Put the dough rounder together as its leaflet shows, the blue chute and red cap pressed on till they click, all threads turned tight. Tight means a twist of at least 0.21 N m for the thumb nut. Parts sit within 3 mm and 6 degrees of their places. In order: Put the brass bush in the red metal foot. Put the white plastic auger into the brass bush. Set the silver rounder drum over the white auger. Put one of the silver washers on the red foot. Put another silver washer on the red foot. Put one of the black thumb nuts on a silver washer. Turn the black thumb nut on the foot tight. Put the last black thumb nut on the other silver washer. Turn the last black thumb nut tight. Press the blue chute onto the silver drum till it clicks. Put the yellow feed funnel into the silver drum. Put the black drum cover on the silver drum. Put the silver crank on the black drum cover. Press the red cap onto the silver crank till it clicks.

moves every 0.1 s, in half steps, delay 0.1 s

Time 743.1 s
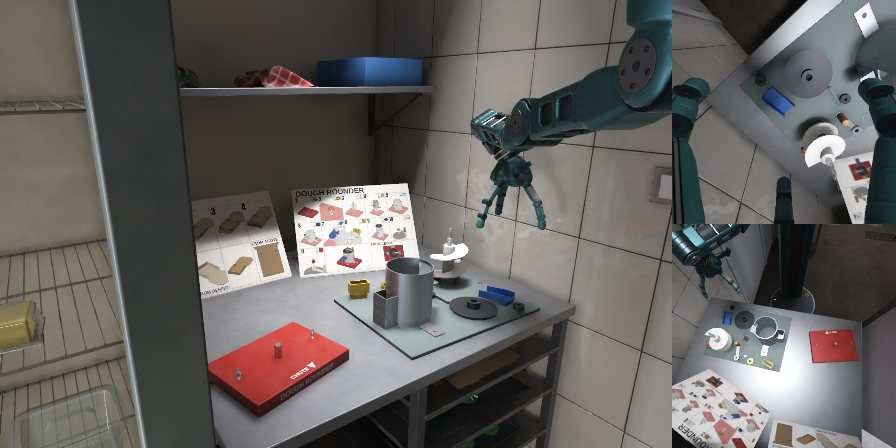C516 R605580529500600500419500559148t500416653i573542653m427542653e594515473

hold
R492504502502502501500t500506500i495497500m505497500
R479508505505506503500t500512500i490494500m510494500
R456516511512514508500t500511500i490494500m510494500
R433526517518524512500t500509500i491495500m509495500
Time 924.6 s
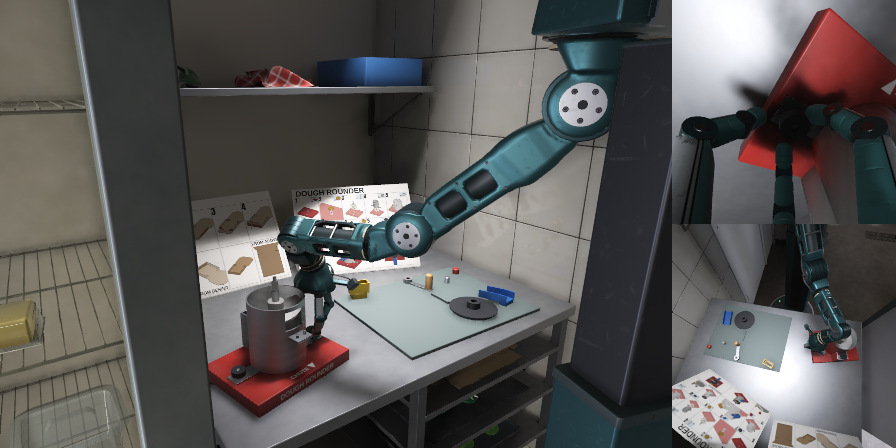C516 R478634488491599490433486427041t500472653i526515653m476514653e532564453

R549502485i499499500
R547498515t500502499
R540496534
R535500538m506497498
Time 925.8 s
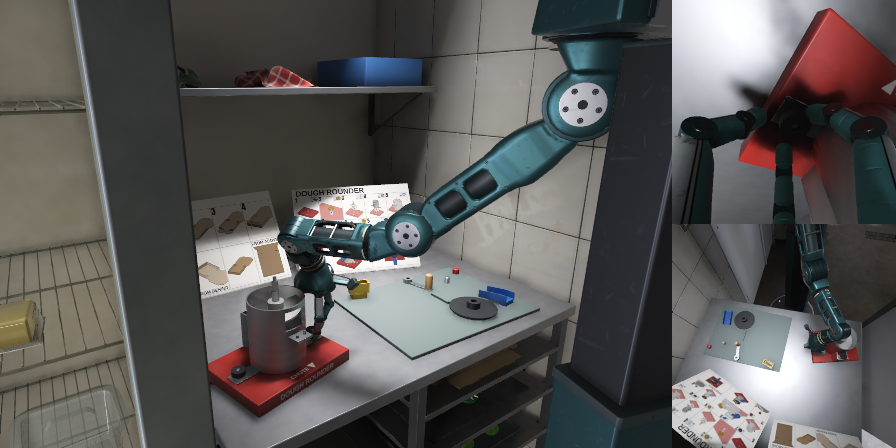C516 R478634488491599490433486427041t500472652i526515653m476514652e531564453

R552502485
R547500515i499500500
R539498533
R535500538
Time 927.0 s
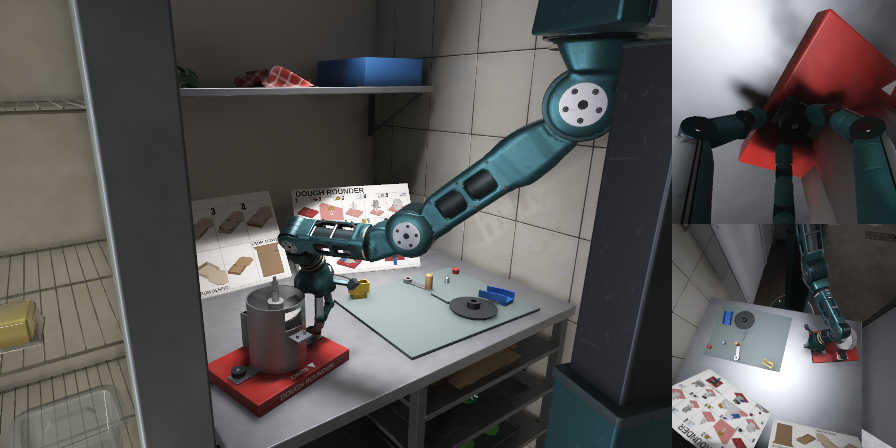C516 R478634488491599490433486427041t500472652i526515653m476514652e532564453

R549502485
R547498515
R540496534
R535502538m506496498
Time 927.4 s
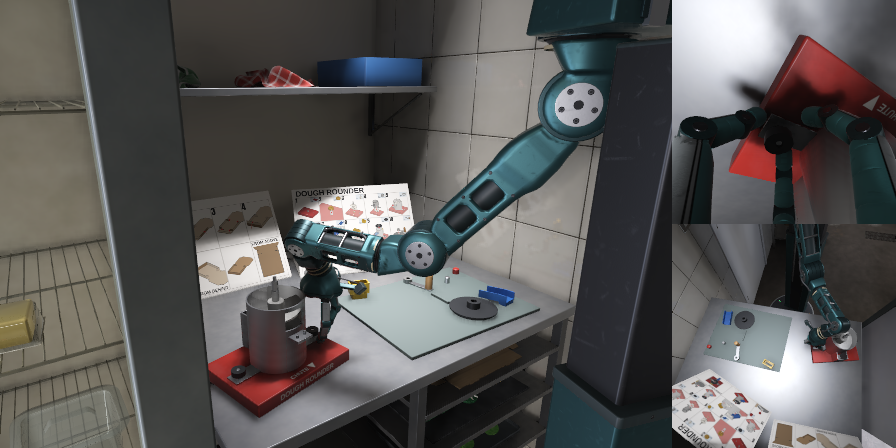C516 R486634487490599490433486427046t500472652i525514653m467519654e540571451

R505502545m512493497
R470502545m512493497
R458498514m505497499
R465498476m499500500
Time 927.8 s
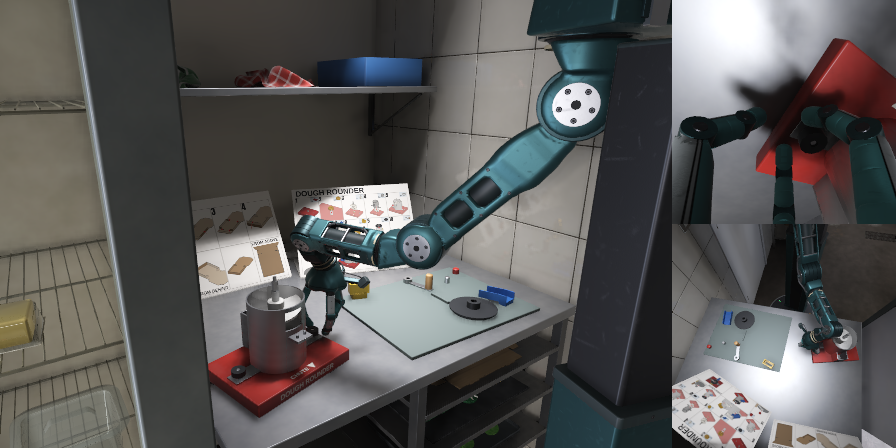C516 R485635496491599490433486427038t500472652i525514653m477513652e534565457

R459498459
R449496460i502501501
R484498481i496498499
R531502500
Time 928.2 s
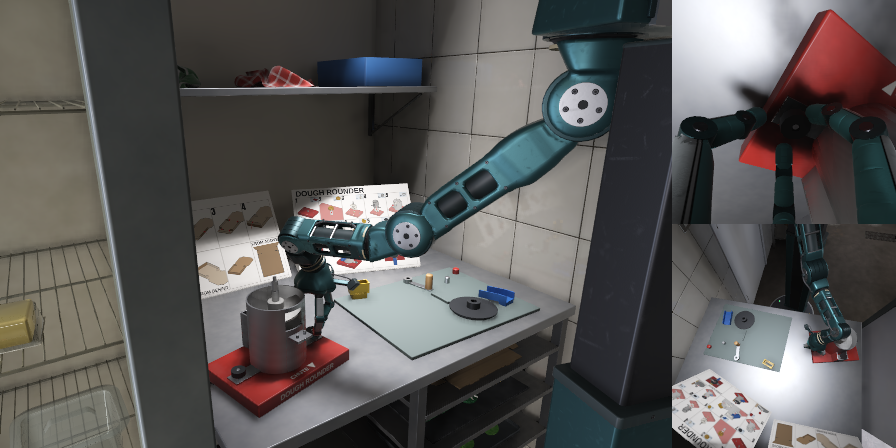C516 R478634489491599490433486427041t500472652i527515653m476514652e531563454

R541502509
hold
hold
hold
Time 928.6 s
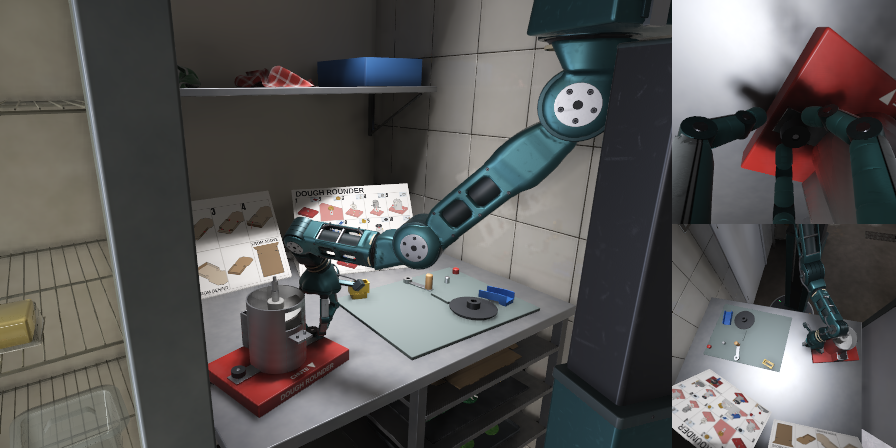C516 R484634490490599490433486427040t500472652i525514653m476514652e536568453

hold
hold
R502500501
R502500501
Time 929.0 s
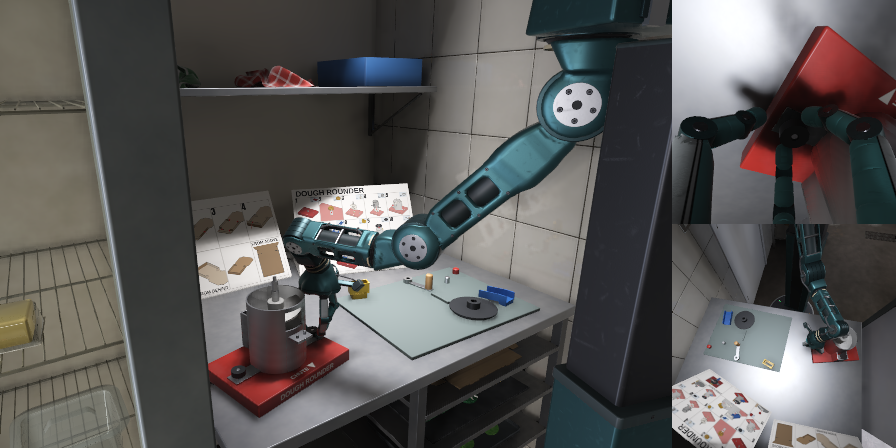C516 R484635490491599490433486427040t500472652i525514653m476514652e536568453

R499500502
hold
hold
hold
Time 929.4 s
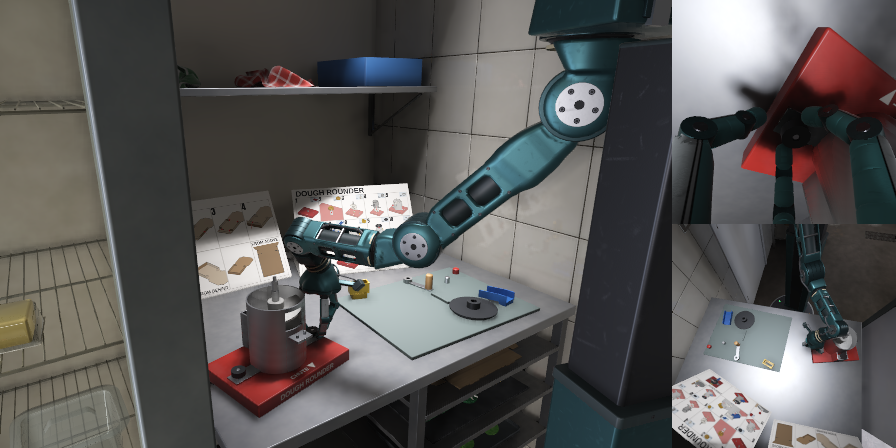C516 R484635490491599490433486427040t500472652i525514653m476514652e536568453

R501500472
R501498452
R512500477
R525500517
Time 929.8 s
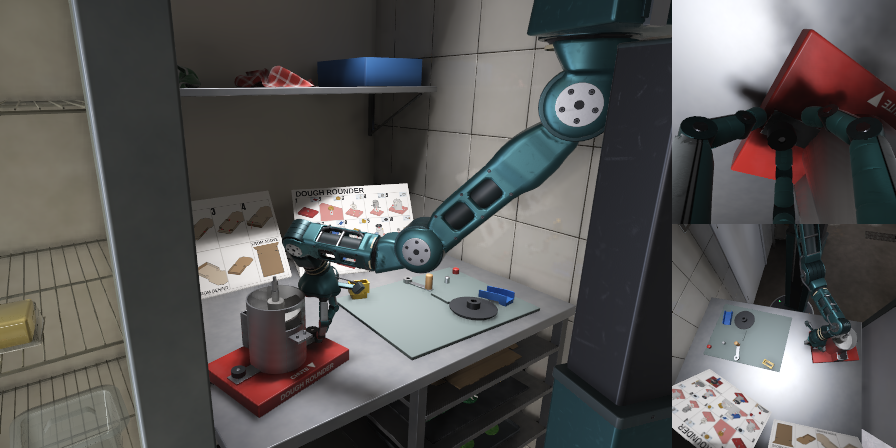C516 R484635484491599490433486427041t500472652i525514653m475515652e538570450

R533500539m502499500
R537502543m506497499
R509502547m510494498
R471502543m511494497
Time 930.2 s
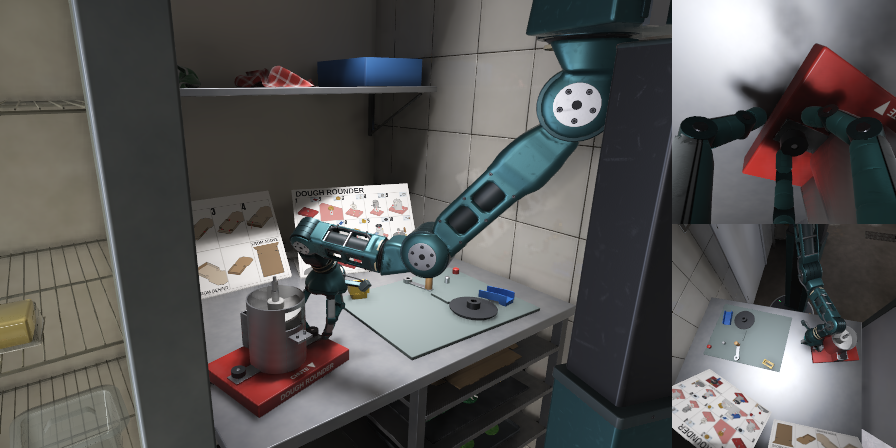C516 R489635491491599490433486427043t500472652i525514653m471517654e539570454

R457498513m503498499
R460500478m499500500
R458498461
R449496457
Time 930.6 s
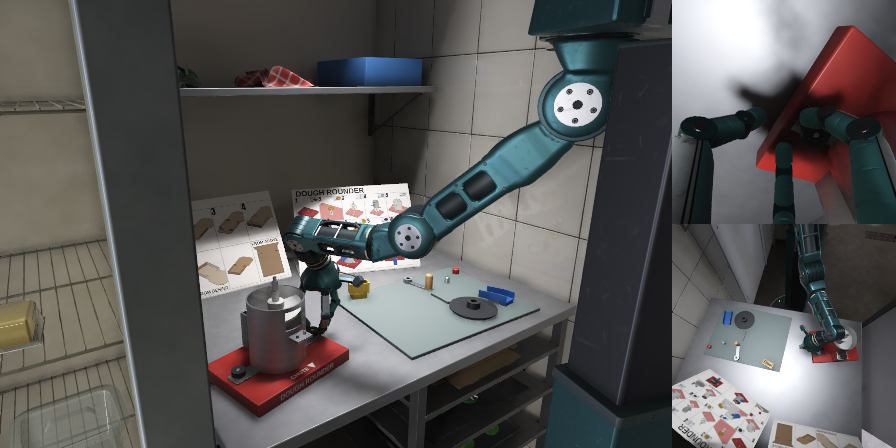C516 R484635493493599489433488427038t500472652i524514652m477513652e532564455

R474498454
R524504453
R546502486
R547500515
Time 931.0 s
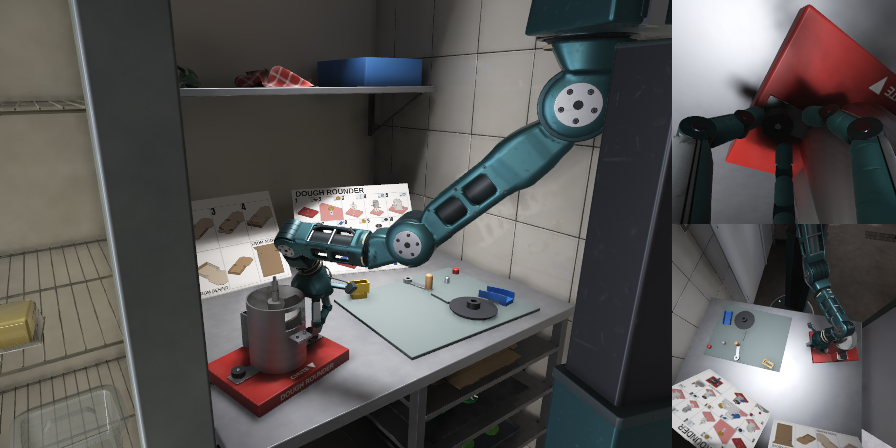C516 R482635485491599489433486427041t500470653i525514653m476514652e537570450

R543496533t500501500
R536500536
R503504544m510494497
R470502545m511494497
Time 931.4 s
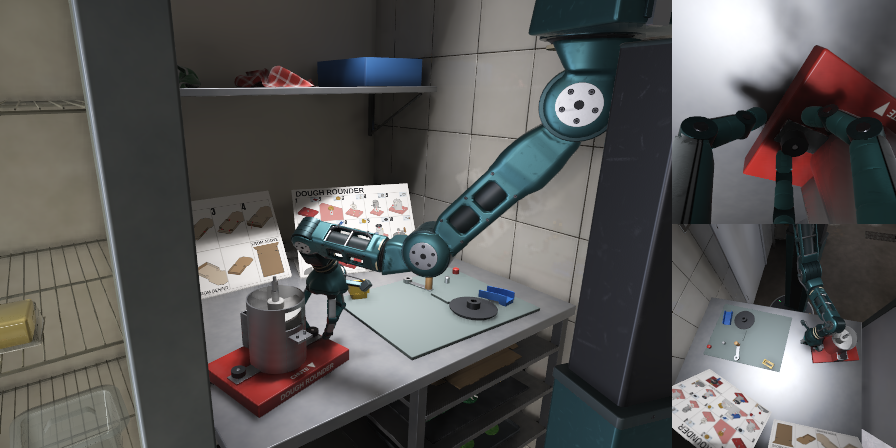C516 R489635491491599490433486427044t500472652i525514653m470517654e539570454

R460498515m504498499
R465498476m500500501
R457498460501500503500m498501501
R447496456
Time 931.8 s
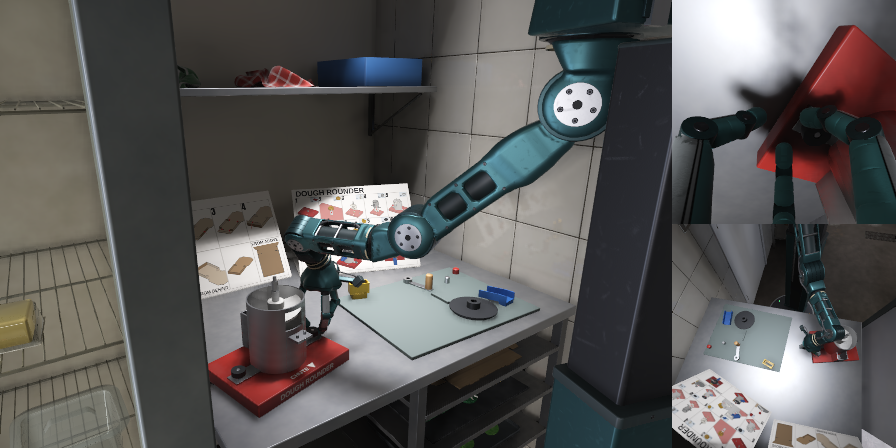C516 R484635493492599489433487427040t500472652i526515653m476514653e532563455

R478500459
R526504462i496497499
R546502490
R544498515
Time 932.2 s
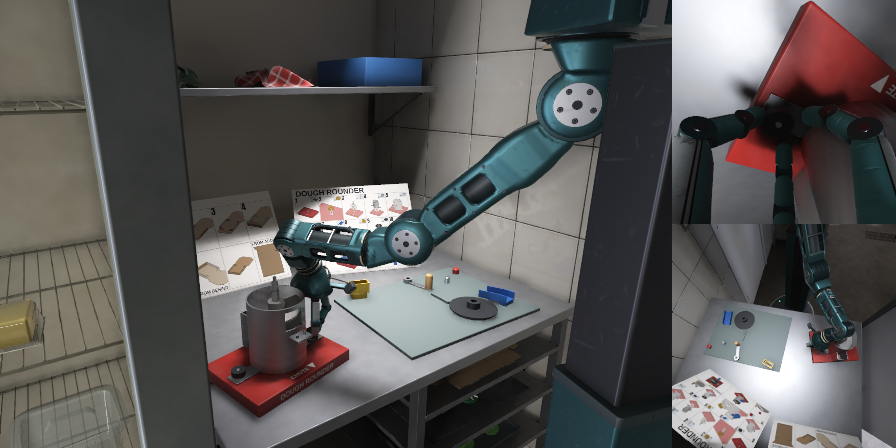C516 R481635485491599490433486427041t500470653i525514653m475514653e536569451

R538498530i500500499
R532502531
R506502536i501500500m507496497
R478500536m508495497
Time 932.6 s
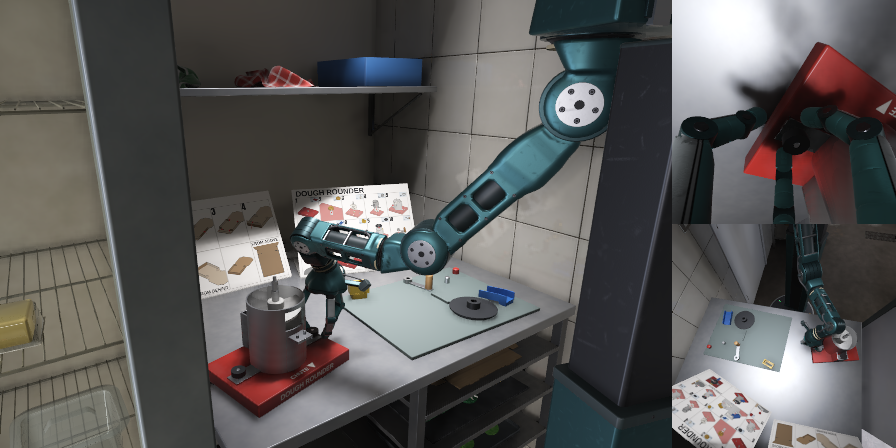C516 R488635491490599490433486427042t500472652i524514652m472516654e539570454

R466498510m503498499
R470500477m500500501
R465498462m499501501
R457498462
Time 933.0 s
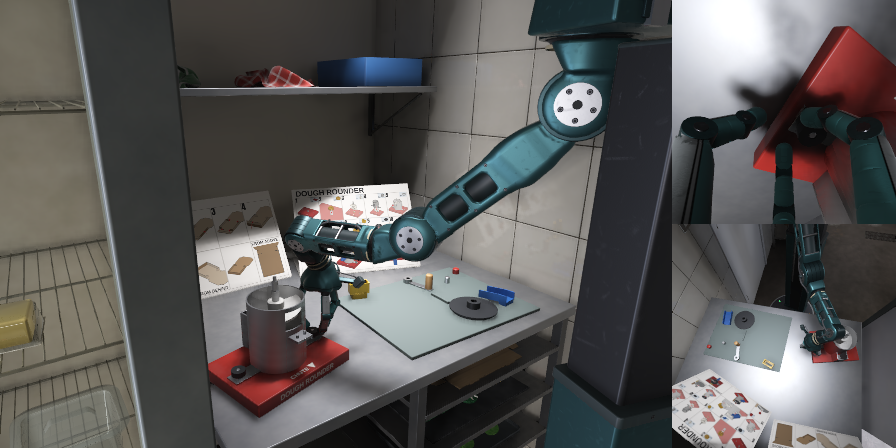C516 R484635492491599489433486427041t500472652i526515653m476514652e533565455

R484500465
R520502468i497499500
R540502492
R539500517
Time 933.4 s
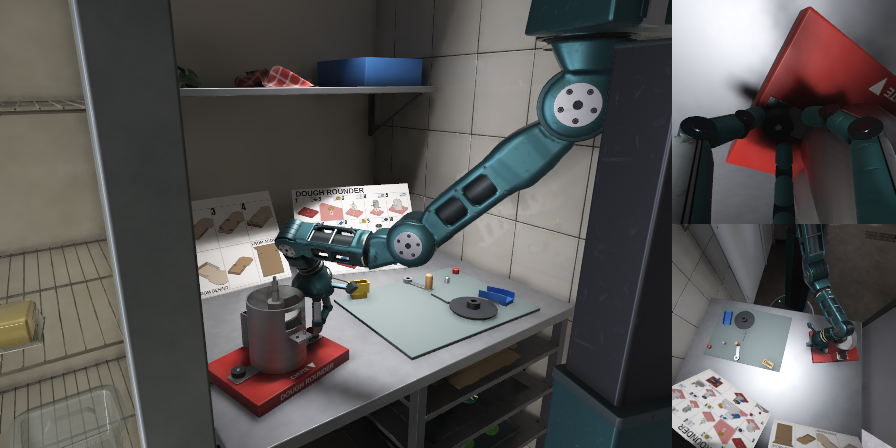C516 R482635485491599490433486427040t500471653i525514653m476514653e537569451

R535498531
R531500533
R507502539m507496498
R478500536m508495497
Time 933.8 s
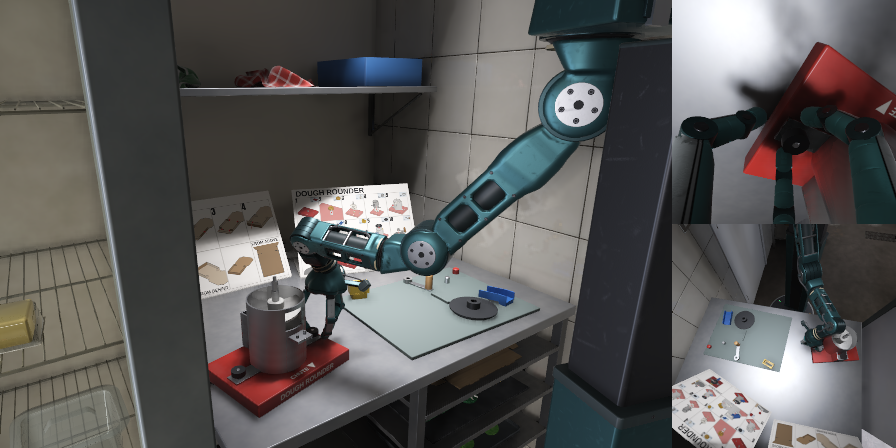C516 R488635491491599490433486427042t500472652i524514653m472516654e539570454

R467498508m503498499
R470498477m500500499
R464498464i501501500m499501501
R455498463
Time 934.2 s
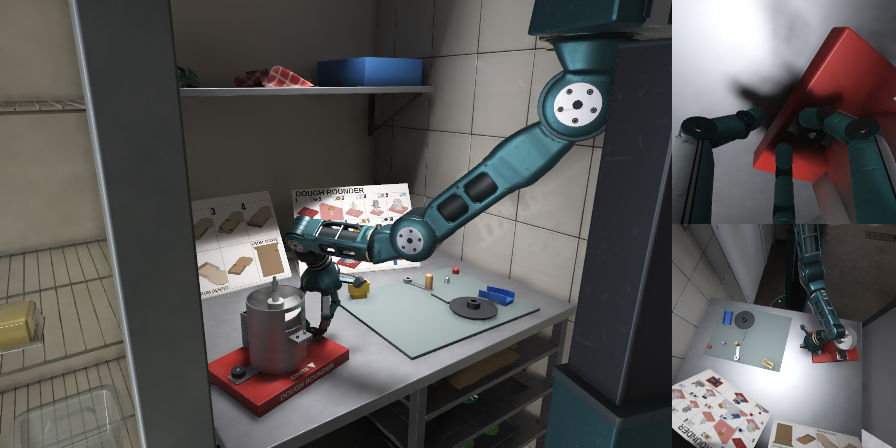C516 R484635492492599489433486427039t500472652i525514653m477514652e533565455

R482500464
R521502466i498499499
R537502492
R538498518
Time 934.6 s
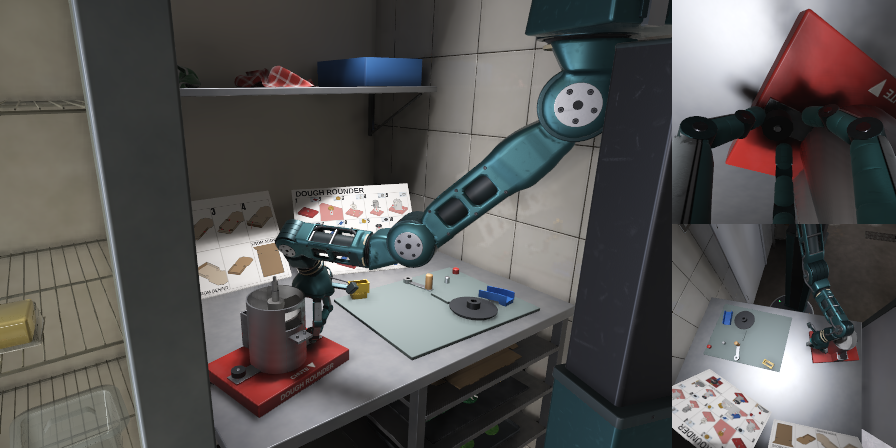C516 R482635485491599490433486427041t500471653i525514653m476514653e537569451

R536498534
R533502534m504498498
R506502536m507496497
R476500535m507496497
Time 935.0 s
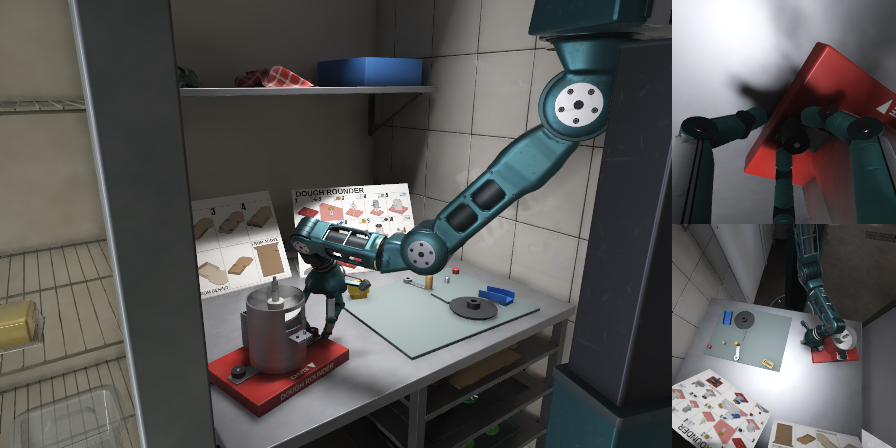C516 R488635491491599490433486427042t500472652i525514652m472516653e539570454

R466498510m502499499
R470500477
R464498464m499500501
R456496464
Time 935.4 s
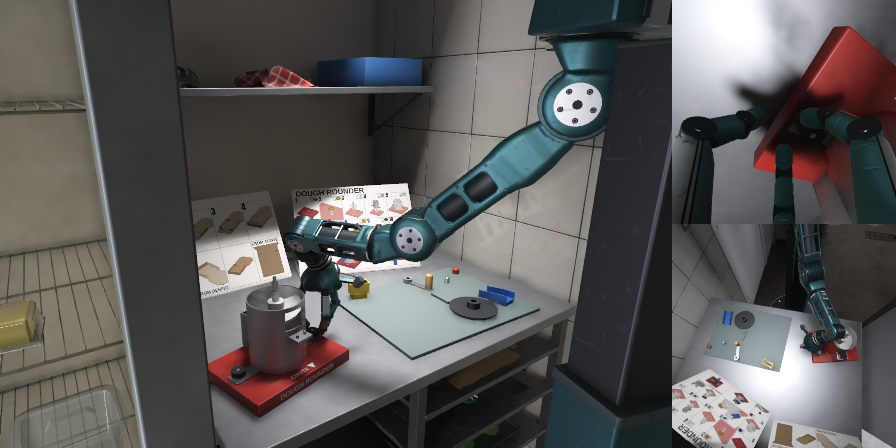C516 R484635493492599489433487427038t500472652i522513651m476514652e533565455

R476498481i501501501
R517502499
R529502506i499499500
R519498507
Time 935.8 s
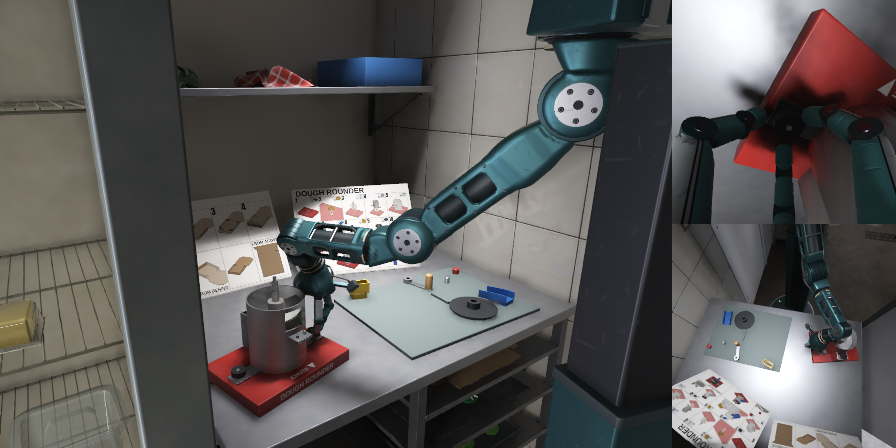C516 R482635489491599490433487427040t500472652i525515653m475514652e536568453

hold
hold
hold
hold
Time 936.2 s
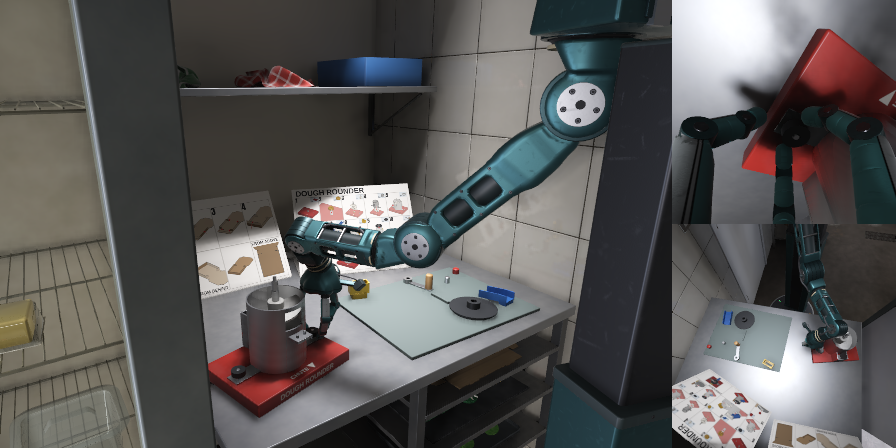C516 R484635490490599490433486427040t500472652i525514653m476514652e536568453

R490500489500484500500
R485498482500468500500
R489498487500460500500
R494498494500462500500
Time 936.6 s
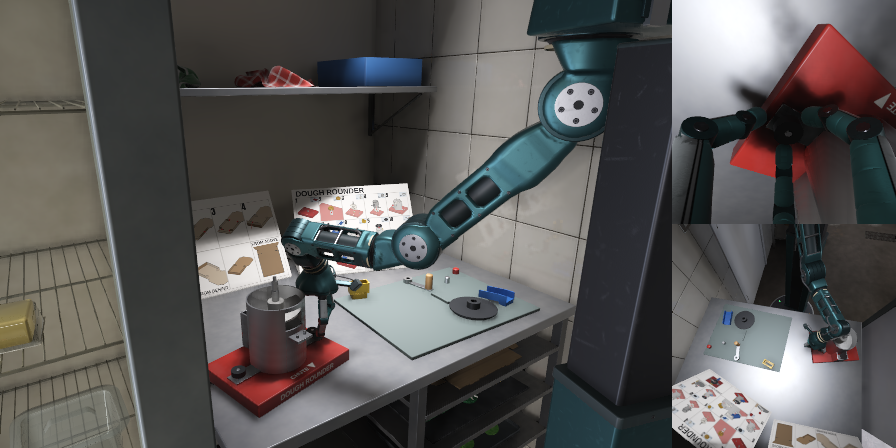C516 R481634488492599488445486418040t500472652i525514653m476514652e536568452

R498500499500476500500
hold
hold
hold
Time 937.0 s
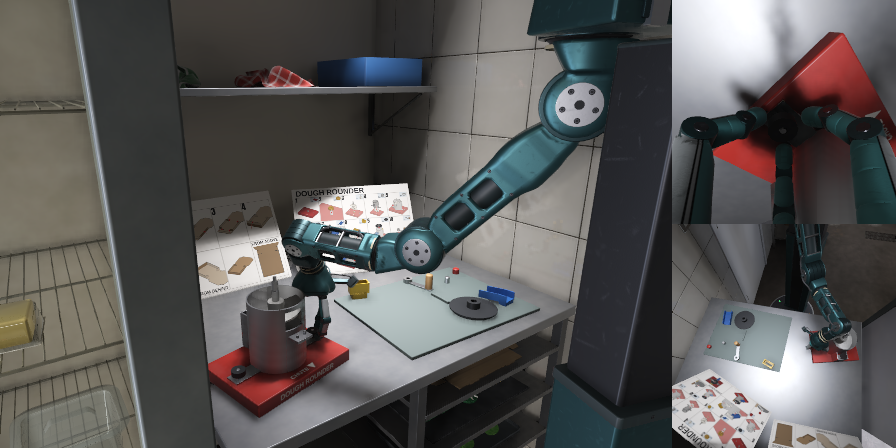C516 R481635487494599487457486411040t500472652i525514653m476514652e537569451

hold
hold
hold
R501500498
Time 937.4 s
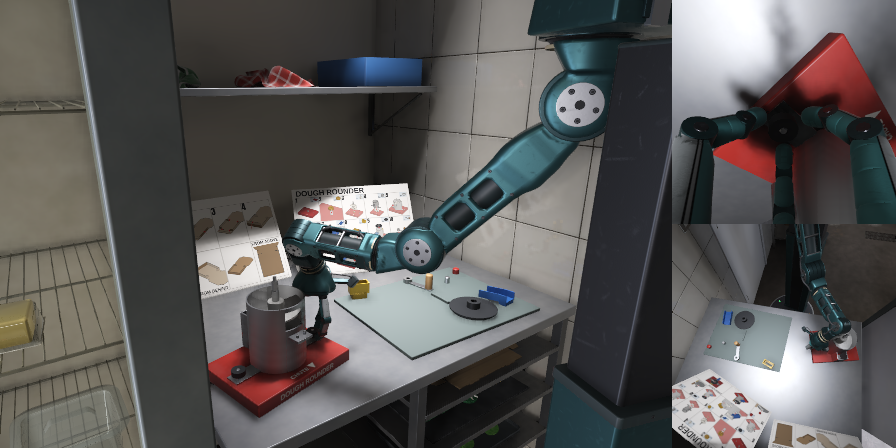C516 R481634487494599487457486411040t500472652i525514653m476514652e537569451

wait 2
R500498500
hold
Rt500505500i495497500m504498500
hold
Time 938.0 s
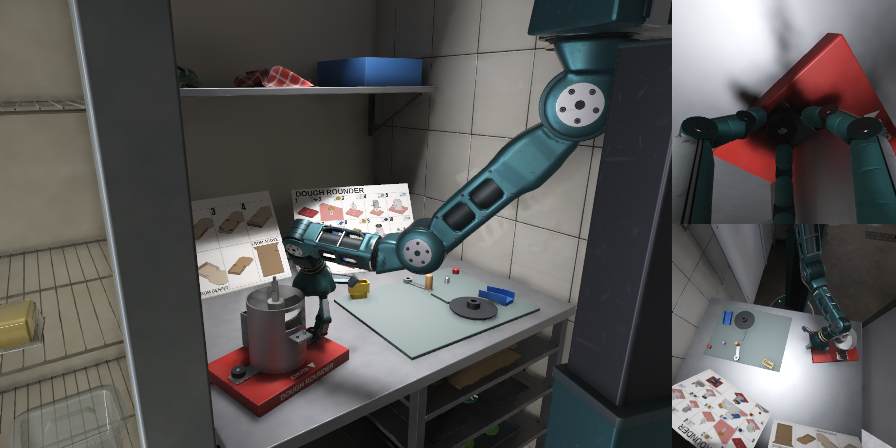C516 R481634487494599487457486411040t500472652i525514653m476514652e537570451

Rt500505500i495497500m504497500
Rt500505500i495497500m504497500
Rt500501500i495497500m504497500
Rt500499500i495497500m504497500
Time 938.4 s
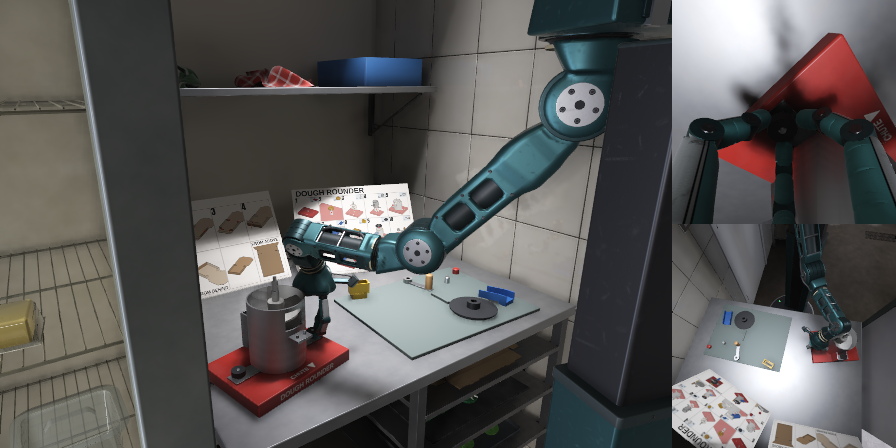C516 R481634487494599487457486411027t500477653i518511653m481511653e537570451

Ri499500500m505497500
Rt500508497i492495496m507496497
Rt500521491i477487486m521488487
Rt500525488i471483480m526485481
hold
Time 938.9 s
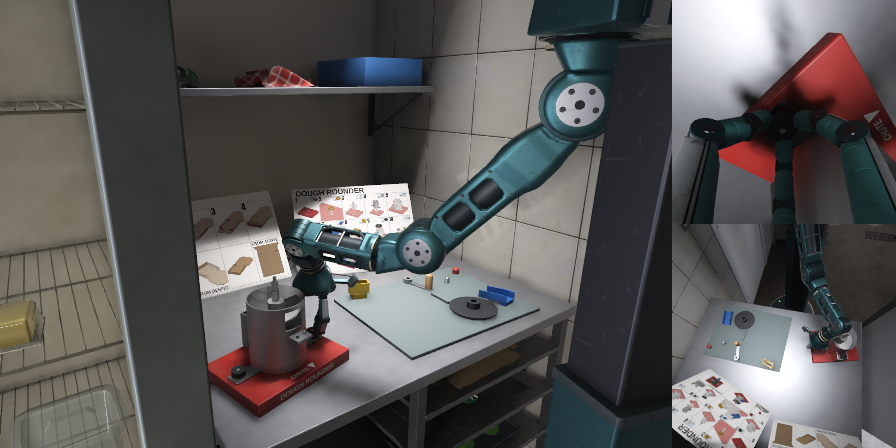C516 R481634487494599487457486411022t500478652i516509652m485509652e537570451

Ri473484481
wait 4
R501498503
hold
hold
R502498504499514502500t500528485i469481476m529482478
R502498504499526502500t500530482i466479472m532481474
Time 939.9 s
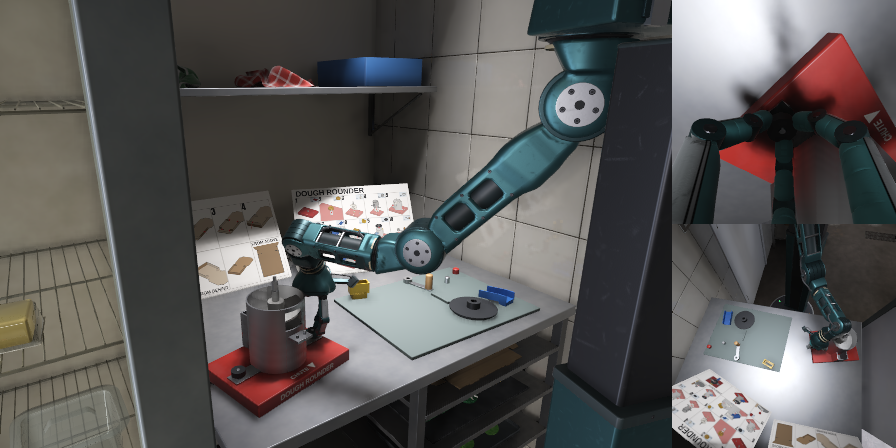C516 R481634487493599488454486412021t500479652i516509652m485509652e537569451

R502498504500532500500t500531481i465478470m534480472
R503498502500534500500i465478470m534480472
R503498502500534500500i465478470m534480472
R503498502500534500500i465478471m534480472
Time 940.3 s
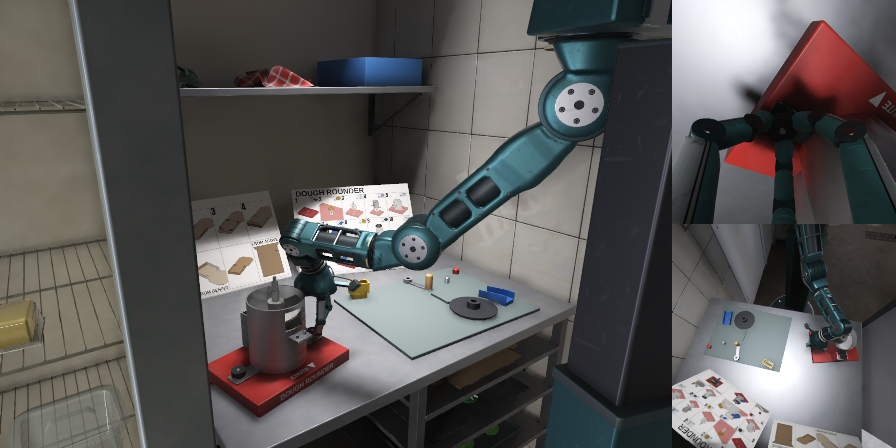C516 R481634487491599490435486425021t500479652i516509652m485509652e535567452

R503498502500534500500i465478471m534480472
R503498502500534500500i465478471m534480472
R503498502500534500500i465478471m534479472
R503498502500532500500i465478471m534479472
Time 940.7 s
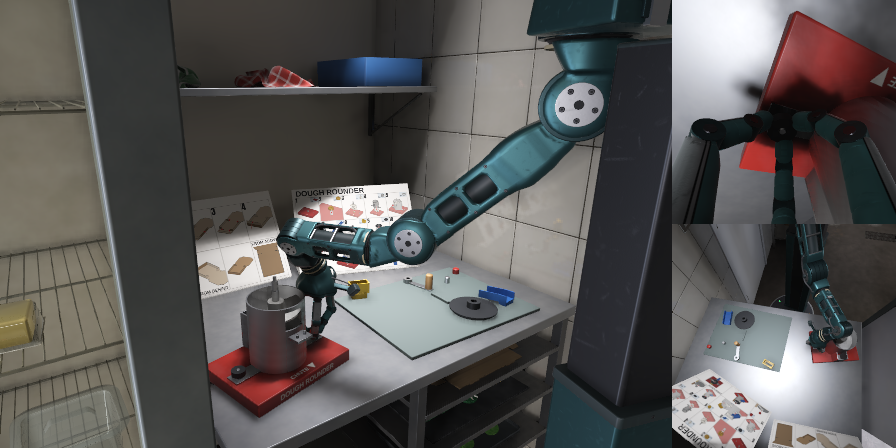C516 R481634487489599493420487442021t500479652i516509652m485509652e533565453

R503498502499522502500i465478471m534479472
Ri465478471m534479472
Ri465478471m534479472
Ri465478471m534479472
Rt500524487i472482479m527483480
Rt500508497i490493495m510494495
R503498502500500500500t500499500i501500500m499500500
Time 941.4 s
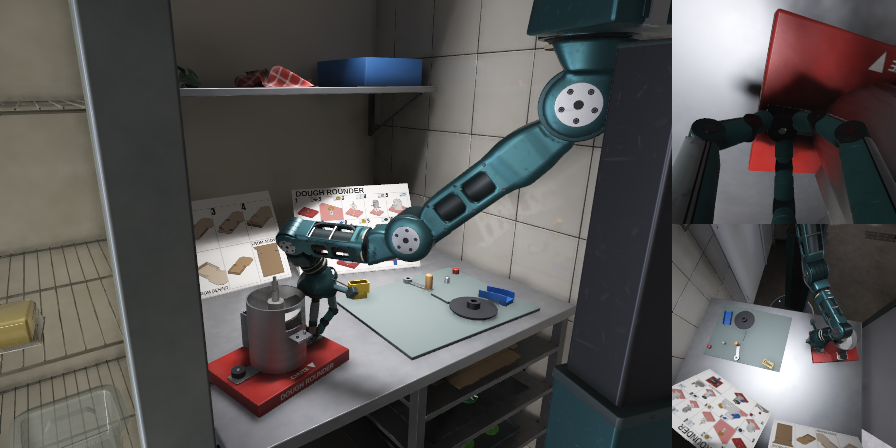C516 R481634487488599493415486449022t500478652i516509652m484509652e532564454

R503498502498490499500t500499500
R505498503498476499500t500499500i501501500m499501500
R503500502500458500500t500498499i501501499m499501499
R502500501500444500500t500497500i501501499m498501499
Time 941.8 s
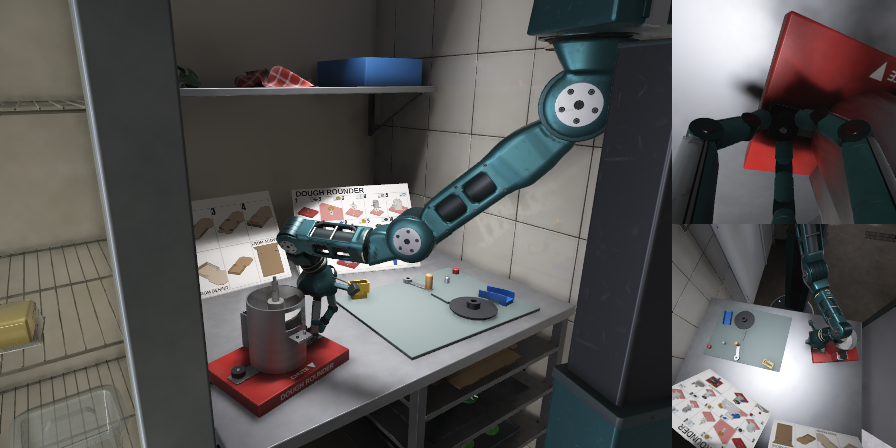C516 R482634487489599491426486435028t500476652i520511653m482511653e534566453

R500500500500438500500t500499500
R500500500500442500500
R500500500502464501500i501501500m499501500
R500500500502486501500i502501500m498501500
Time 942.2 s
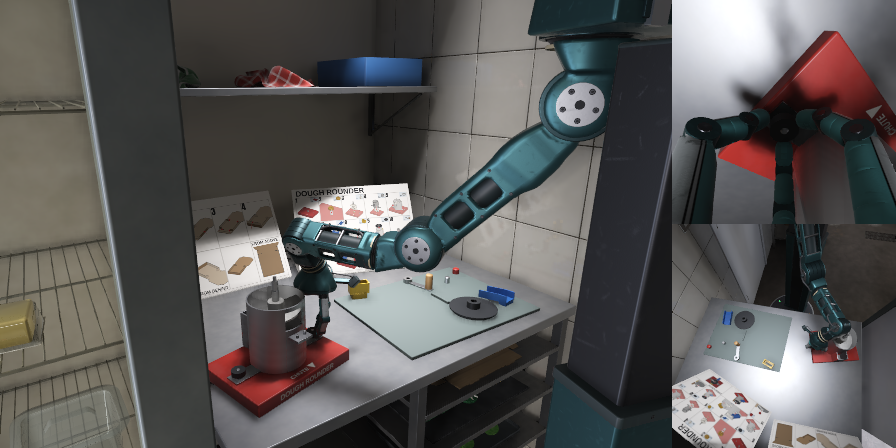C516 R482634488494599487456486411030t500475652i520511652m480512652e537569451

Ri502501500
hold
Rt500499500
hold
R501502498
hold
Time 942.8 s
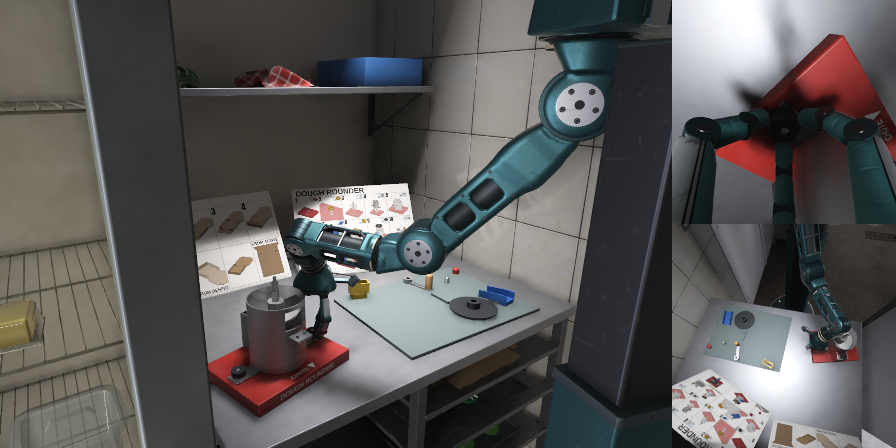C516 R482634487494599488457486411034t500475652i522512652m478512652e537570451

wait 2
Rt500504500i496498500m503498500
hold
Rt500504500i496498500
Rt500499500i496498500m503498500
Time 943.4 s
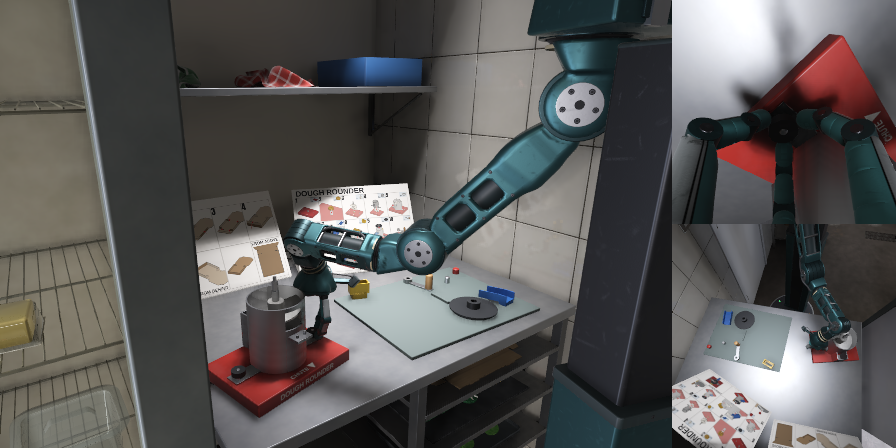C516 R482634487494599488457486411028t500477652i519511652m480511652e537570451

Ri496498500m499500500
Rt500506498i493496497m506496497
Rt500519492i479488487m521488488
Rt500523489i473484481m527484483
hold
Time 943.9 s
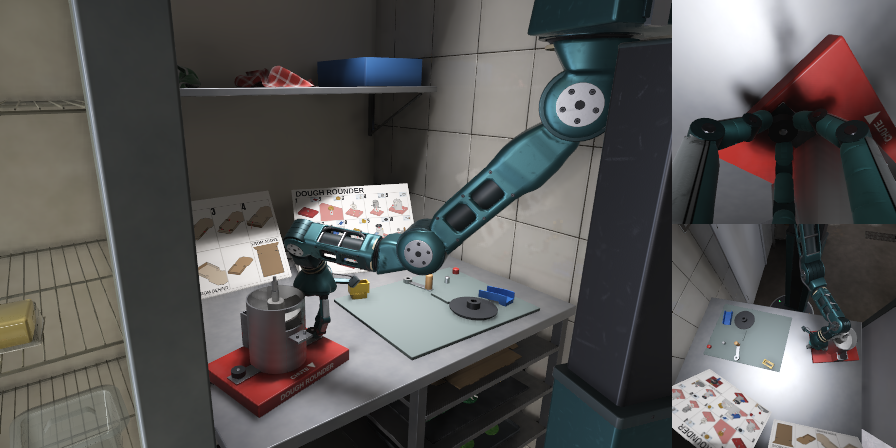C516 R482634487494599488457486411023t500479652i516509652m482510651e537570451

hold
Rm525486484
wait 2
R501498498500514500500
R499498497498526499500
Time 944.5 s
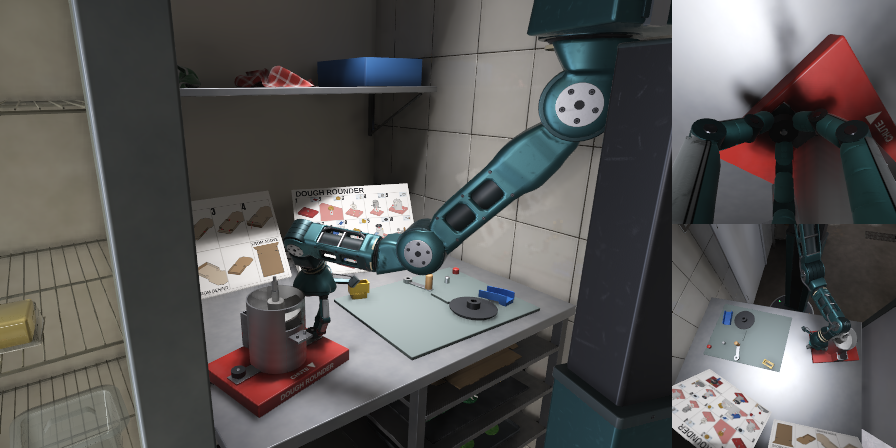C516 R482634487494599488456486411023t500480652i516509652m483510651e537570451

R498498499498532499500t500522488i472484480m527485482
R498498499500532500500t500525486i469483477m530483479
R498498499502532501500t500527484i467481473m534482475
R497498501499534502500t500528483i466481472m535481472
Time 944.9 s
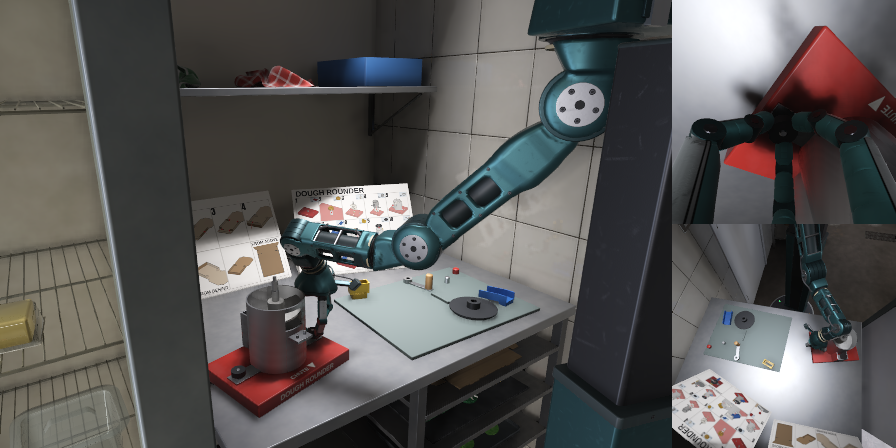C516 R482635487492599489437487423021t500480651i515509651m482510651e535567452

R497498501499534502500m536480472
R497498501500534500500i467482473m536480472
R497498501500536500500t500527484i467482473m536481473
R496498502500534500500
